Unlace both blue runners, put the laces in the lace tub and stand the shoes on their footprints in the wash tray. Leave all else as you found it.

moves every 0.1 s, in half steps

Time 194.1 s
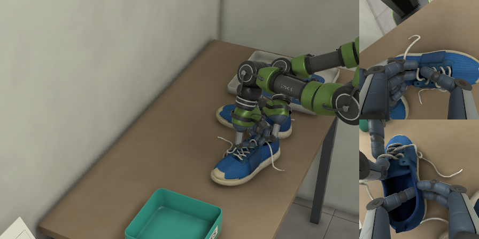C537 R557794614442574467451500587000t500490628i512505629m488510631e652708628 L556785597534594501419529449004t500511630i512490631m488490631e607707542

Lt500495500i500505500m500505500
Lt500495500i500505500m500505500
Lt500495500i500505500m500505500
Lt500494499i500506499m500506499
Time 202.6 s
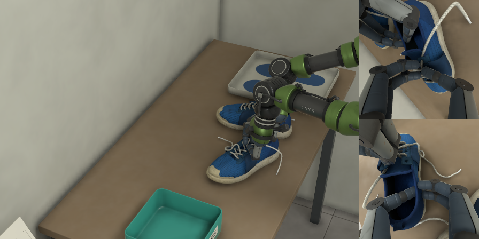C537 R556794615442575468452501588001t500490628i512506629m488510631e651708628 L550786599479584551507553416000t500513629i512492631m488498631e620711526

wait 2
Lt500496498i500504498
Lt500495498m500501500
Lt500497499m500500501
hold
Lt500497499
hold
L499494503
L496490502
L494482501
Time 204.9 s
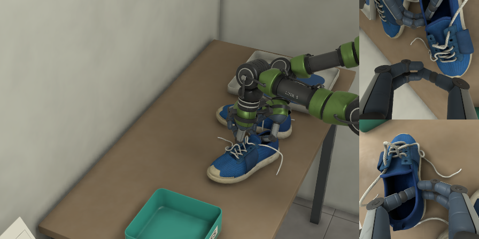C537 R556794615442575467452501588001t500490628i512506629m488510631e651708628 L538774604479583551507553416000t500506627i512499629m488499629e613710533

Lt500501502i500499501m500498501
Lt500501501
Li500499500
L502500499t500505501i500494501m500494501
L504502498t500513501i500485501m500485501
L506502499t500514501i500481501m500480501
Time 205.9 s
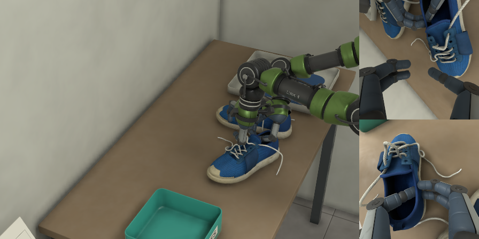C537 R556794615442575467452501588001t500490628i512506629m488510631e651708628 L539773604479583551507553416031t500525629i512477631m488477631e613710532

L511466491497518499500
L508478490497528497500
L509492491496538495500
L507502492494544496500
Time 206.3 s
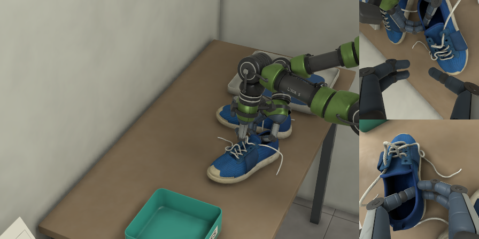C537 R556794615442575467452501588001t500490628i512506629m488510631e651708628 L540769602485584552499552415034t500526629i512475631m488475631e614710532

L506506495494546496500
L506508495494548496500
L507506497494548496500
L507508497494548496500
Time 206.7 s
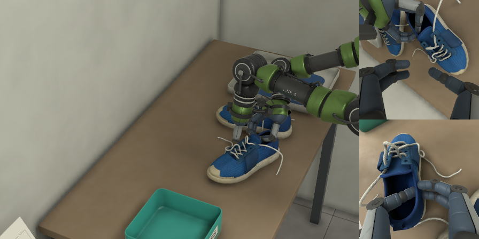C537 R556794615442575467452501588001t500490628i512506629m488510631e651708628 L542770602502586550475549417034t500526629i512475631m488475631e612710533

L507508497494548496500
L507508497493546494500
L507506497495546494500
L507506497495548494500
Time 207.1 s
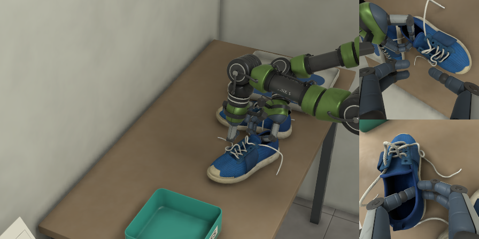C537 R556794615442575467452501588001t500490628i512506629m488510631e651708628 L543771601517588545456547424034t500526629i512475631m488475631e609709535

L507508497494548496500
L507506497494548496500
L507508497494548496500
L507508497494546496500
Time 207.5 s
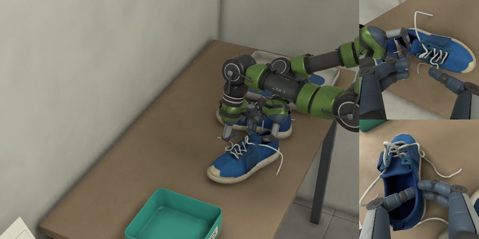C537 R556794615442575467452501588001t500490628i512506629m488510631e651708628 L545773600530588536438547437034t500526629i512475631m488475631e606708537

L507508497494544496500
L505504498497532497500
hold
hold
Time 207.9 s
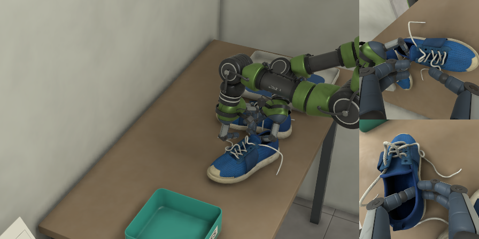C537 R556794615442575467452501588001t500490628i512506629m488510631e651708628 L546774600538588527428547449034t500526629i512475631m488475631e604707539

hold
hold
L503502501495514502500t500496500i500504500m500505500
L504506500487528506500t500495500i500505500
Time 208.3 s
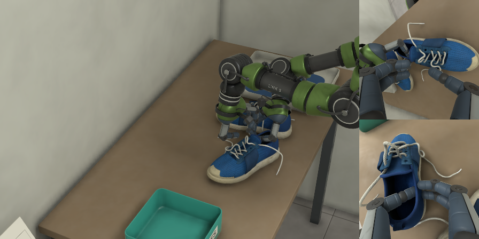C537 R556794615442575467452501588001t500490628i512506629m488510631e651708628 L546774600539589524425546452030t500524629i512477631m488477631e603707539

L506508499483540510500t500495500i500505500m500505500
L505508498481546511500t500495500i500505500m500506500
L508508499483546510500t500495500i500505500m500505500
L507508497483546510500t500499500i500501500m500501500
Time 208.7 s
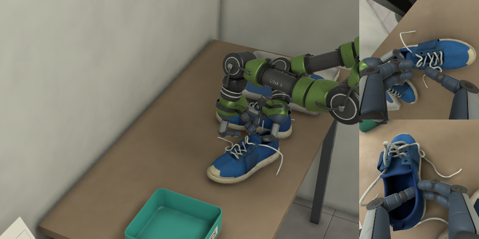C537 R556794615442575467452501588001t500490628i512506629m488510631e651708628 L547775599538593506413537467018t500518629i512483631m488483631e603707542

L508508499483546510500t500495497i500504498m500504498
L507510497483544510500t500498500i500502500m500502500
L510516498484536509500t500495498i500504498m500504498
L511524495490526507500t500493496i500506497m500506497
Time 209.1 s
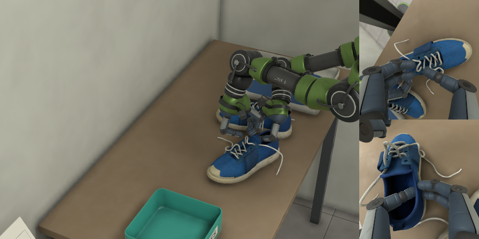C537 R556794615442575467452501588001t500490628i512506629m488510631e651708628 L548778598532594489406530485012t500515628i512485630m488486630e604707544

L513532494494516505500t500501501i500500501m500500501
L515538493m500498501
L511530495i500497502m500497502
L507516497500500500500
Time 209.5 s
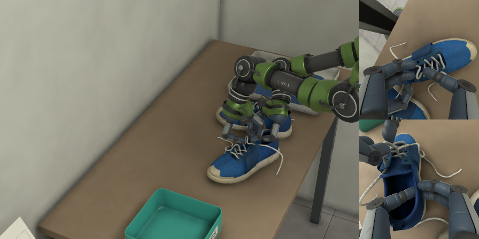C537 R556794615442575467452501588001t500490628i512506629m488510631e651708628 L549783597530594485405529489013t500516629i512485631m488486630e605707544

hold
hold
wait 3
Lt500495500i500505500m500505500
hold
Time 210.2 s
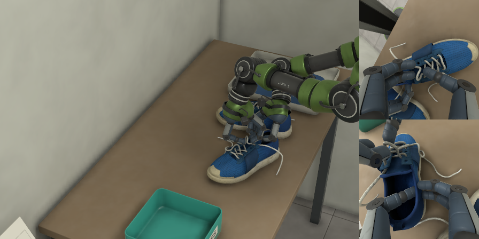C537 R556794615442575467452501588001t500490628i512506629m488510631e651708628 L550783597530594486405529489011t500514629i512487631m488487631e605707544

Lm500505500
Lt500495500i500505500m500505500
Lt500495500i500505500m500505500
Li500505500m500505500
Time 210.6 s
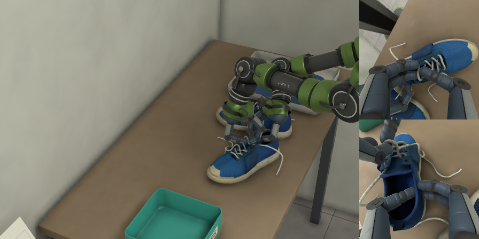C537 R556794615442575467452501588001t500490628i512506629m488510631e651708628 L550783597530594486405529489000t500509629i512491631m488492631e605707544

Lt500495500i500505500m500505500
Lt500495500i500505500m500505500
Lt500495500i500505500m500506499
Lt500499500i500501500m500502499
Lt500493495i500506497m500507496
Lt500486489i500510493m500512492
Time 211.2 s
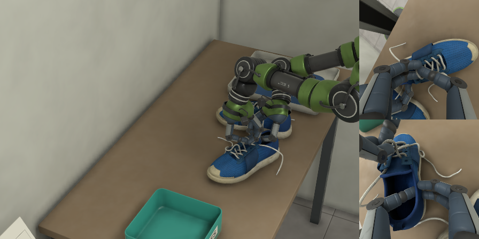C537 R556794615442575467452501588001t500490628i512506629m488510631e651708628 L550783597530594486405529489000t500506630i512496631m488495632e605707544

Lt500482485i500514490m500515489
Lt500485487
Lt500487489i500511492m500513491
Li500511493m500512492
Lt500488491
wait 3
L499496498
L497492499
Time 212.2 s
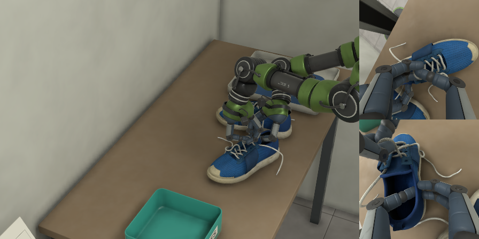C537 R556794615442575467452501588001t500490628i512506629m488510631e651708628 L550783597530594485405529489000t500501626i512500629m488498630e605707544

L497486497
L494478496
L489466494
L482454495m500513491
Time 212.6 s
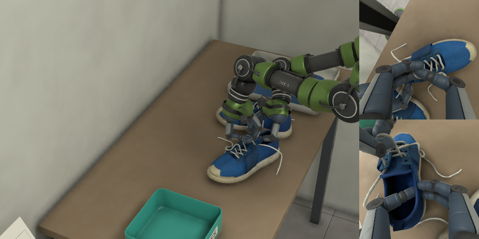C537 R556794615442574467451501587001t500490628i512506629m488510631e652708628 L549781597531594485405529489000t500501627i512500629m488498631e605707544

L472442497t500487490
L461432502m500514489
L449426510i500511493
L435420521m500516486
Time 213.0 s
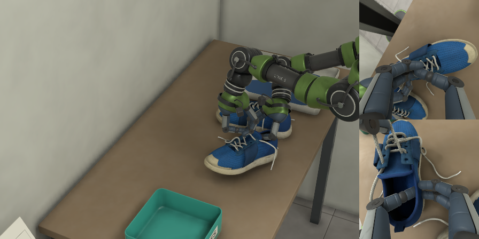C537 R556793615441574467451500587001t500491627i512507629m488510631e652708628 L545774597531594485405529489000t500499626i512500629m488496636e603706545

L437430522t500489491i500512493
L451444518m500519482
Lt500490492m500522479
Lm500524478
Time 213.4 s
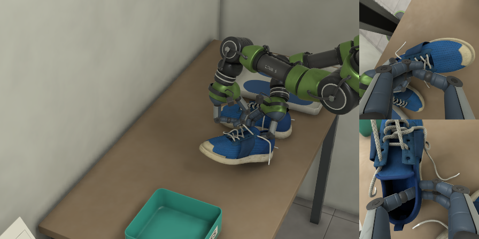C537 R554792615441574467452501588001t500491627i512508629m488509631e651708628 L539768600531594484405530489000t500497625i512500629m488489641e599704549

hold
Lm500525477
hold
hold
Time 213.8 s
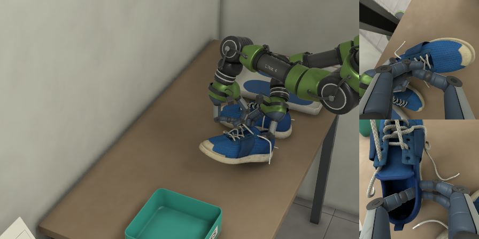C537 R554792615441574467452501588001t500491627i512509629m488509631e651708628 L539768600531594484405530489000t500497625i512500629m488489641e599704549

hold
hold
hold
hold
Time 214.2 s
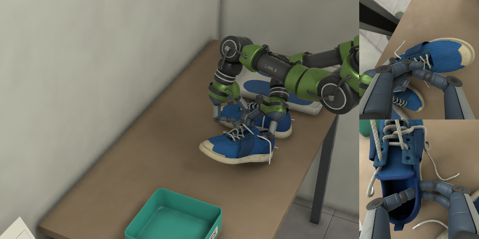C537 R554792615441574467452501588001t500491627i512509629m488509631e651708628 L539768600531594484405529489000t500497625i512500629m488489641e599704549

hold
hold
hold
hold
